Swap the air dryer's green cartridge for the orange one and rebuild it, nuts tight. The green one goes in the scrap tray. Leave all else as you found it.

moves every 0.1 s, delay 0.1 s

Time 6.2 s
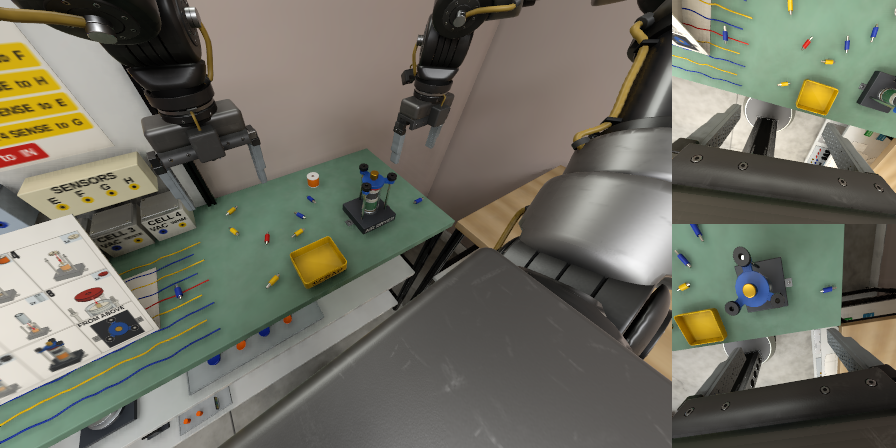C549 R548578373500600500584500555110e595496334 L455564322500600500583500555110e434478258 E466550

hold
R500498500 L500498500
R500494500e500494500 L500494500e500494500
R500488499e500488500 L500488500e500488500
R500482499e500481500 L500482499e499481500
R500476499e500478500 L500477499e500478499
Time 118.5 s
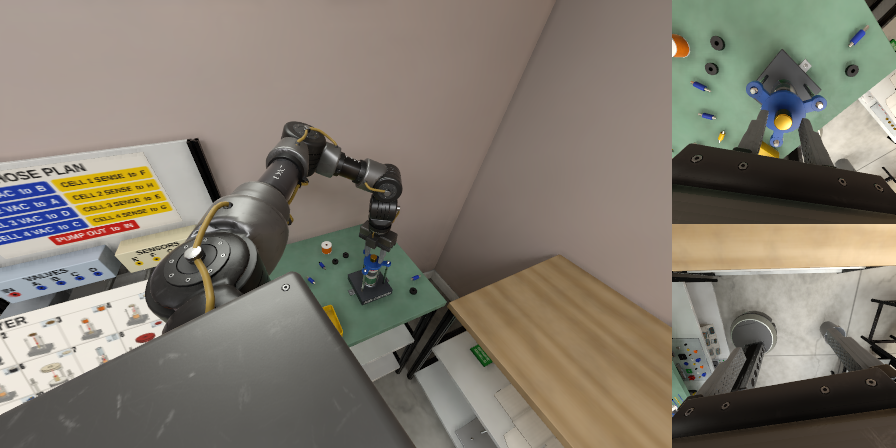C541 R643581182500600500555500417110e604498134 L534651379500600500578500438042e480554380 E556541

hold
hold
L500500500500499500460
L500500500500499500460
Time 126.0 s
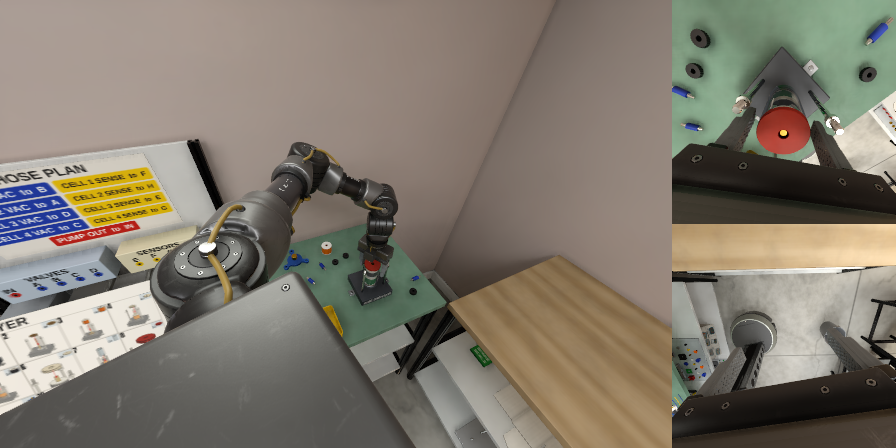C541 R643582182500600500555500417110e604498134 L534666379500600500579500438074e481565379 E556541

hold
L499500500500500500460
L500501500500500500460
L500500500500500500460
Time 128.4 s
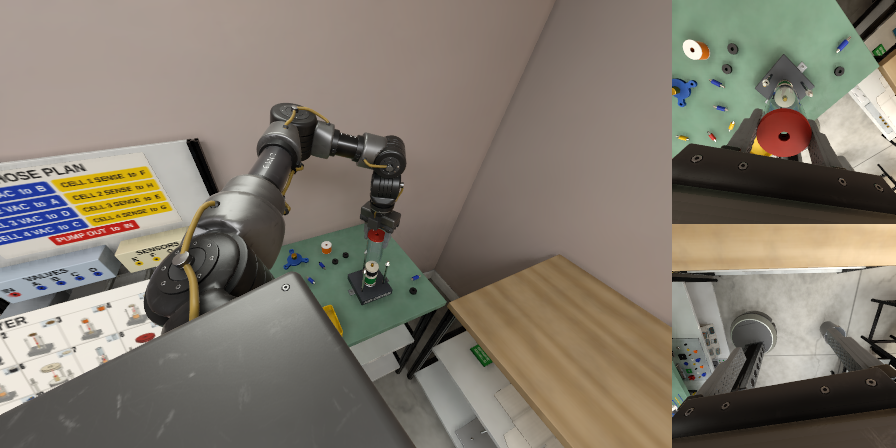C541 R643581182500600500555500417110e603498135 L533630382500600500579500438057e476544380 E556541

L491492554500501500500
L491519556500501501500
L493538552
L494554540501502500500
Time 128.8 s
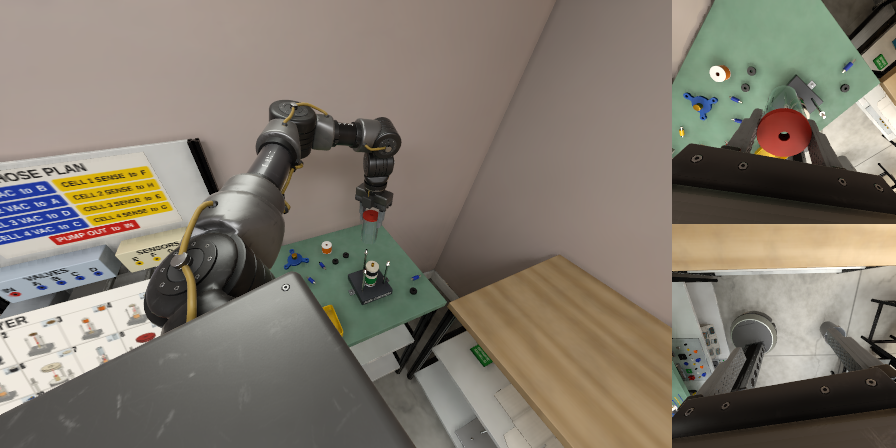C541 R643581182500600500555500417110e604498134 L531629401500600499578499437057e476543379 E556541

L496560530
L496565519502502500500e520534499
L497565512
L498557506501501500500
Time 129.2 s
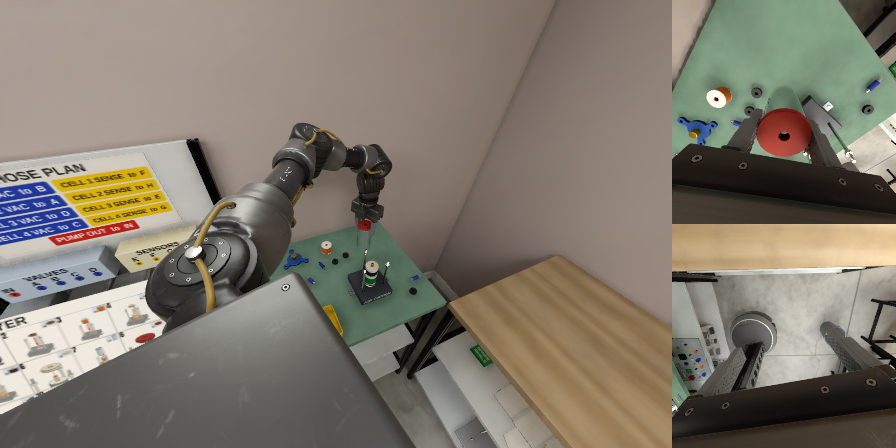C541 R643581182500600500555500417110e603498134 L529649412500600499577500436057e484555379 E556541

L499545502
L500525500
hold
hold
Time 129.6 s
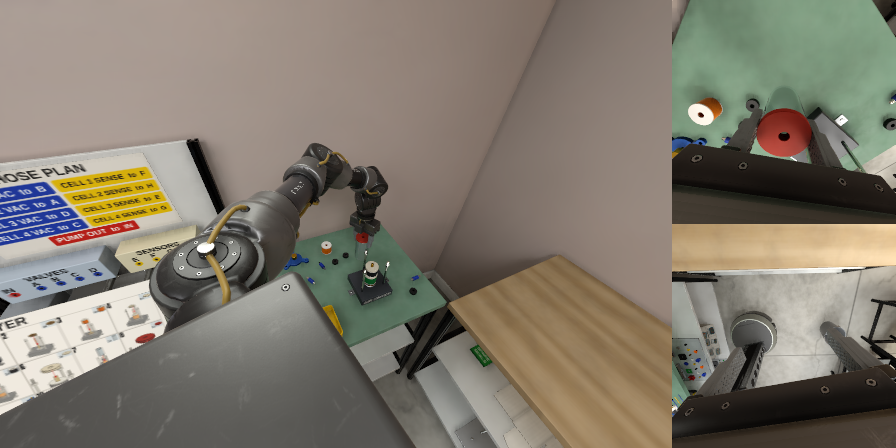C541 R643582181500600500555500417110e603499134 L528668413500600500576500435057e489566377 E556541

hold
L500500499
hold
hold
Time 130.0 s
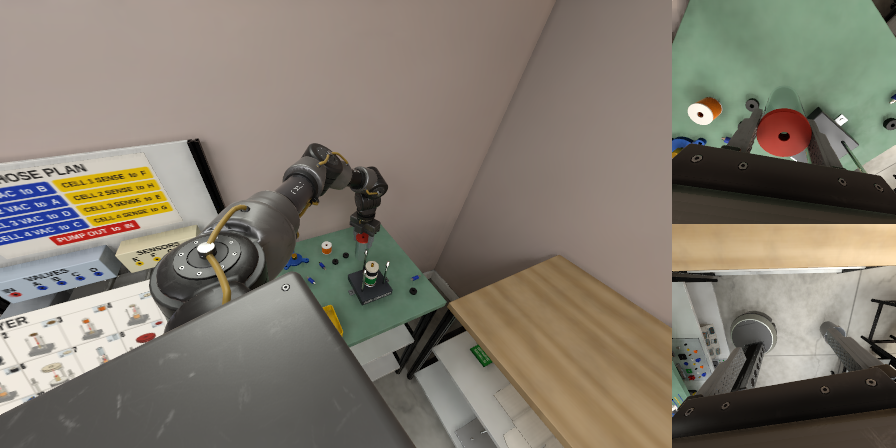C541 R643582182500600500555500417110e604499134 L528668413500600500576500435057e489566377 E556541

L500500499
L500500499
hold
hold
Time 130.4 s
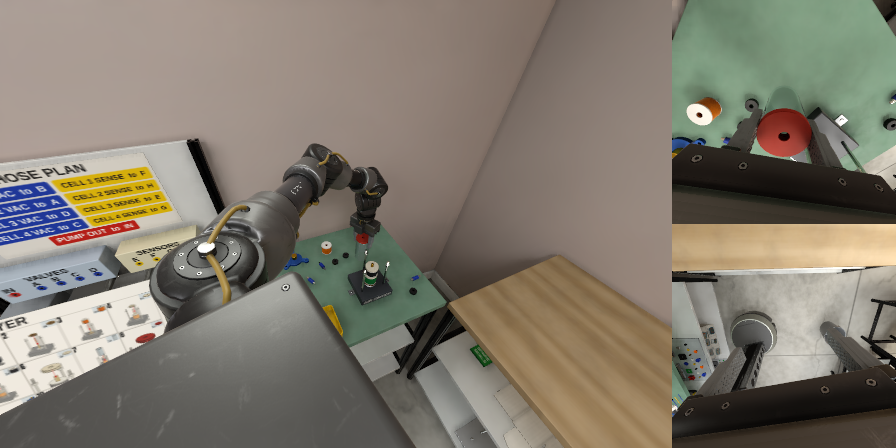C541 R643582182500600500555500417110e604499134 L529668413500600500576500435057e489566377 E556541

hold
L499508500
L499516500
L499517499
L501512500500500500517
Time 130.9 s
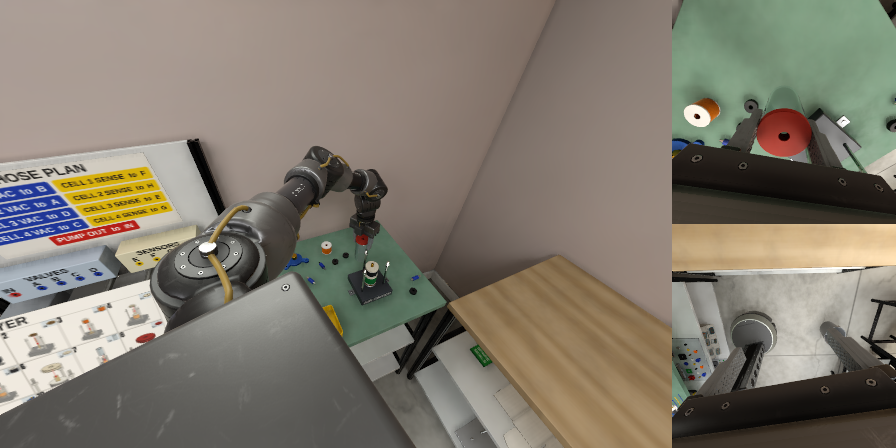C541 R643582182500600500555500417110e604499134 L528671413500600500576500435057e490569377 E556541

L500506500
hold
hold
hold
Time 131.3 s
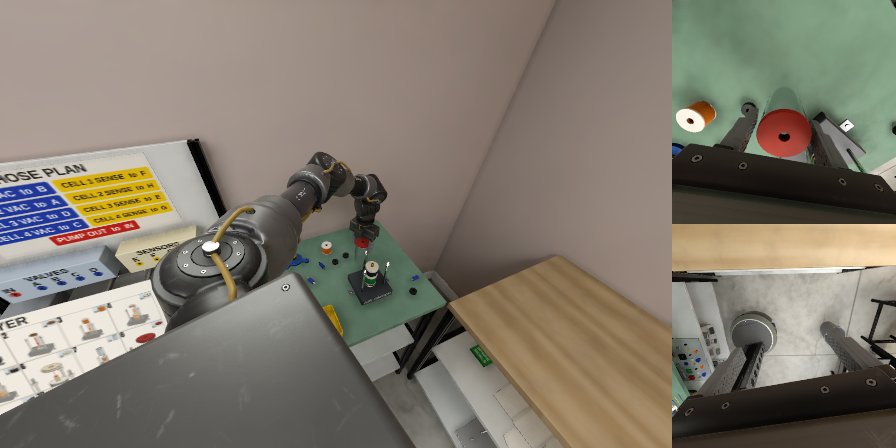C541 R643582182500600500555500417110e604499134 L528674413499600500576500435074e492571376 E556541

hold
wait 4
L499499500
hold
hold
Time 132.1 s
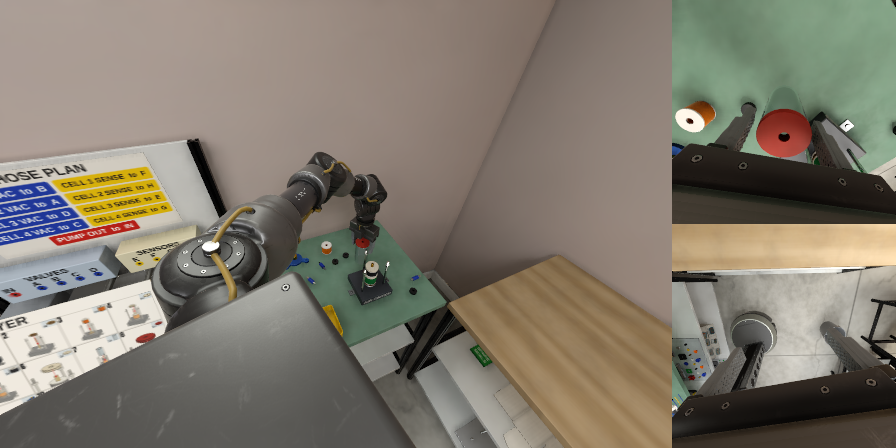C541 R643582182500600500555500417110e604499134 L528674413500600500576500435074e491571376 E556541

hold
L500488500
L500476499
L501462496
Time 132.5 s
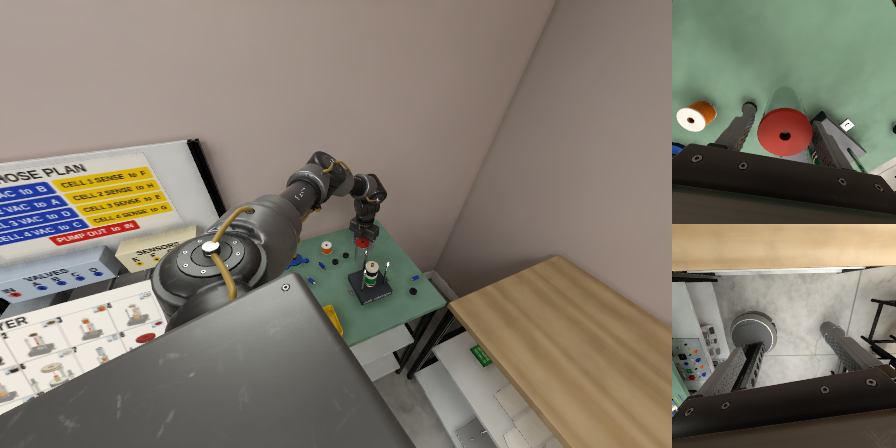C541 R643582182500600500555500417110e604499134 L528673413499600500576500435074e491570376 E556541

L501457488e481468506
L504456472500499500500e477468507
L507461456500498500489e476473505
L509470445e480482503
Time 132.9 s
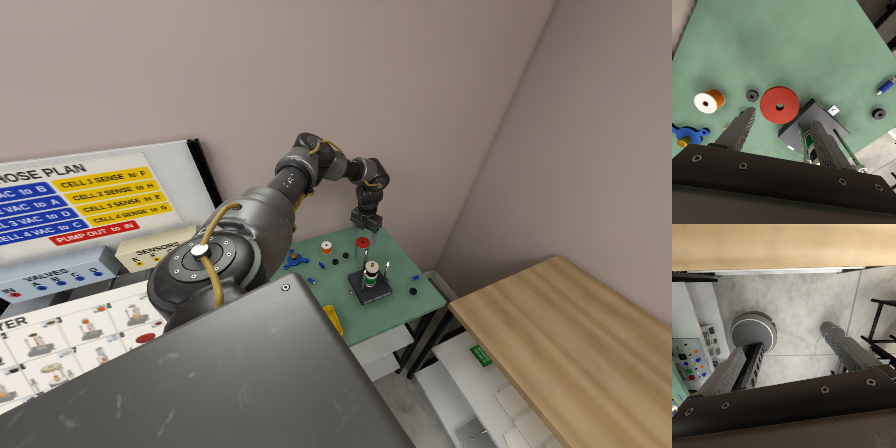C541 R643581182500600500555500417110e604499134 L529657408500600500576500435074e483559379 E556541

L510479440500498500500e488487502
L508495444
L508507452
L505520469499499500500
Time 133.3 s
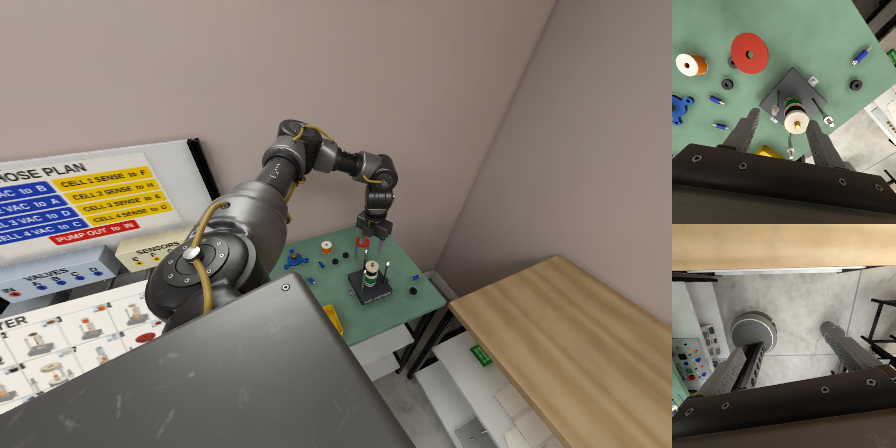C541 R643581182500600500555500417110e604498135 L532648389500600501578501437063e478553380 E556541

L503524484
L500518496
L499508499499500500500
hold
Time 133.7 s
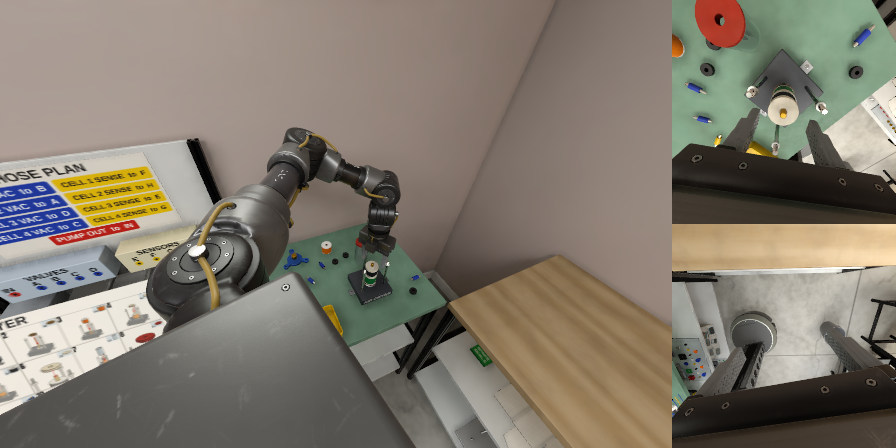C541 R643581182500600500555500417110e603498134 L533656379500600501578500438063e480558380 E556541

hold
hold
L501511500
L501524501
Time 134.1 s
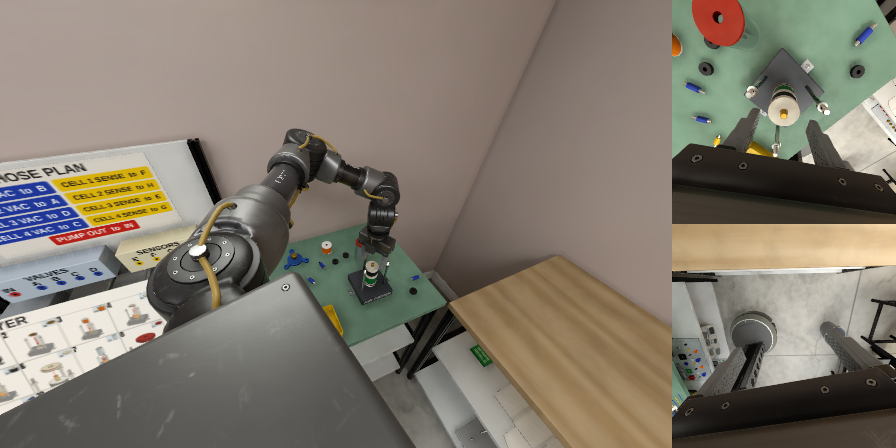C541 R643581182500600500555500417110e604498135 L533656378500600500578500438063e480558380 E556541

L500534501
L500534501
L499528500e508514498
L499519499
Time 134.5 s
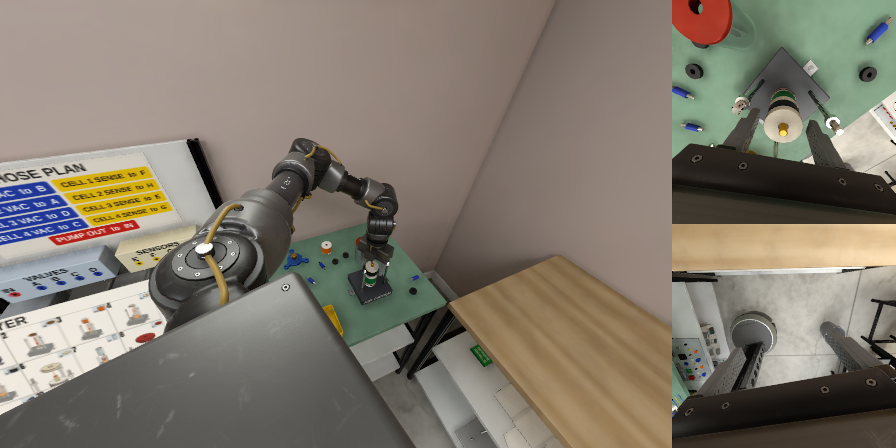C541 R643581182500600500555500417110e604498134 L534665379500600500578500438063e483564379 E556541

L500509499
hold
hold
L500500500500500500460
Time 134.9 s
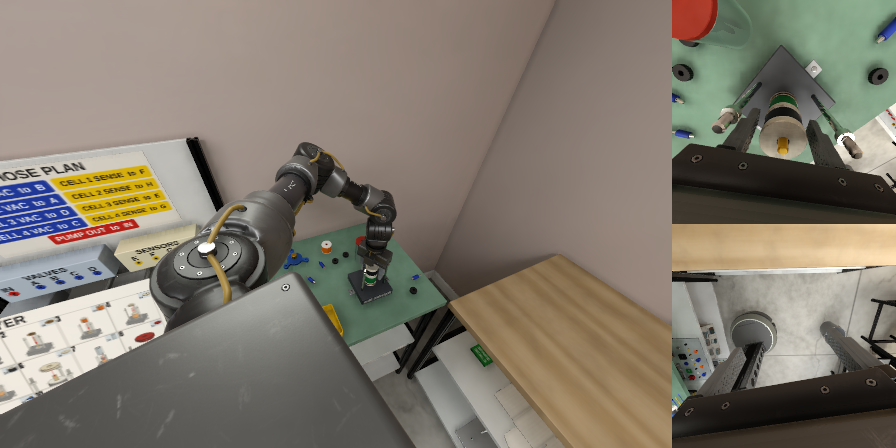C541 R643580182500600500555500417110e603498135 L534671379500600500579500438063e484566378 E556541

L500500500500500500460
L500500500500500500460
L500500500500500500460
L500500500500500500490
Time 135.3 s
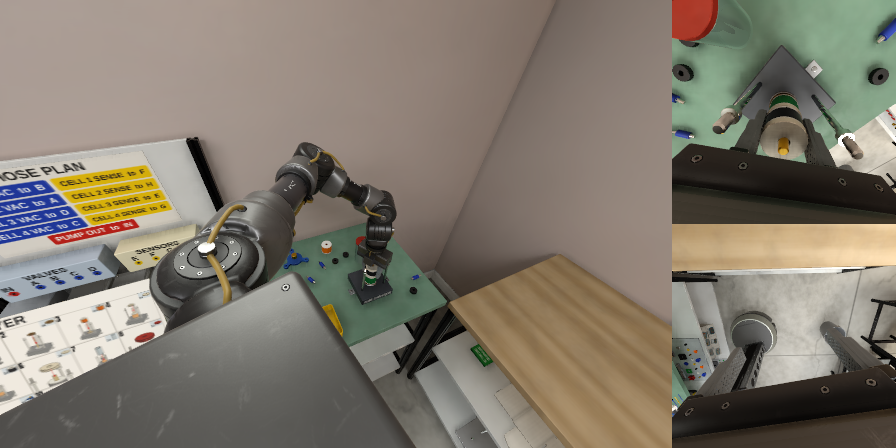C541 R643580182500600500555500417110e603498134 L534671379500600500579500438046e484566378 E556541

L500500500500500500490
L500500500500500500490
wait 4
L500488500
L500475500
L500464500
L499462499
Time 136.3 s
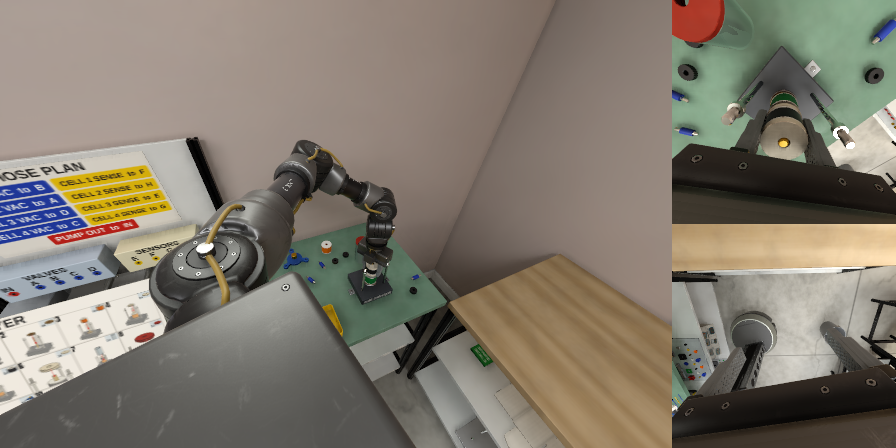C541 R643580182500600500555500417110e603498134 L533667379500600500578500438046e483564379 E556541

L495461499
L488462498e482476502
L471467496
L454475494
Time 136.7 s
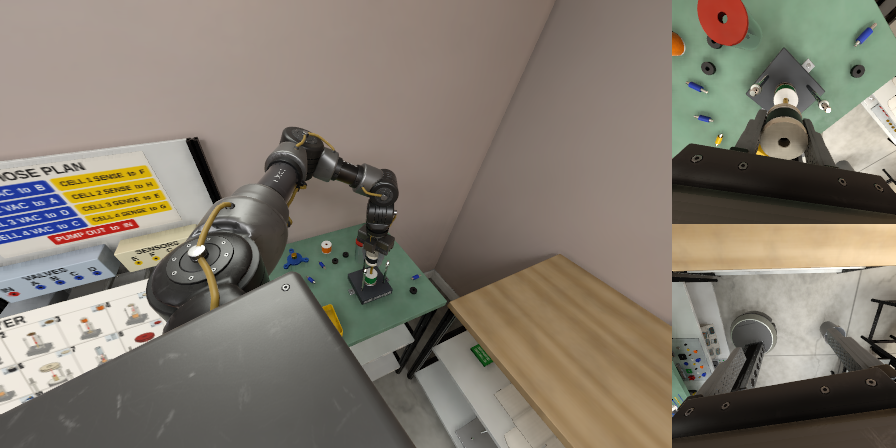C541 R643581182500600500555500417110e603498134 L532653378500600500579500438046e477556380 E556541

L442491492
L440506492500499500500
L444523493
L452536494
